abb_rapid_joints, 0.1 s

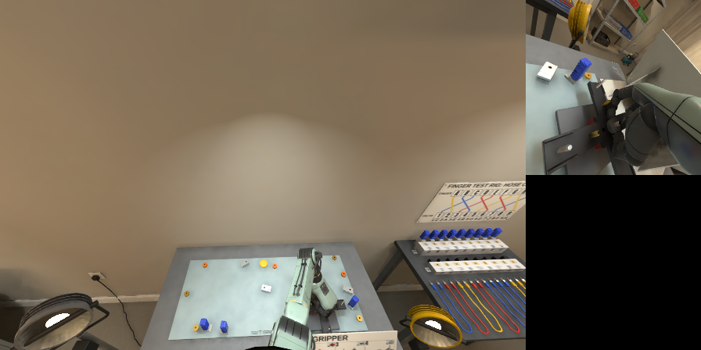R joints 18 21 57 -30 -102 115, 467 -232 86, -10 10 -99, -71 -70 0, 4, tips 7 39 129, 37 71 130, 8 53 91, -13 49 82. Torso joints 833. Base. Camera 117 6 1068, 80 5 -60, 7 -100 0
MoveAbsJ [17.7,21.2,56.8,-29.5,-102.0,114.8], vmax, fine, tool0;
g_MoveTo 3.7;
Set_thumb [7.5,39.1,128.9];
Set_index [36.6,70.5,130.2];
Set_middle [8.4,53.3,91.4];
Set_ring [-13.4,49.3,82.3];
Set_torso [833.3];
Set_base [0.0,0.0,0.0];

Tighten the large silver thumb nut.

g_MoveTo 1.3;
Set_thumb [11.5,40.1,127.9];
Set_index [33.6,68.5,129.2];
Set_middle [8.4,53.3,91.5];
Set_ring [-13.4,49.4,81.6];
Set_base [0.1,0.0,0.0];
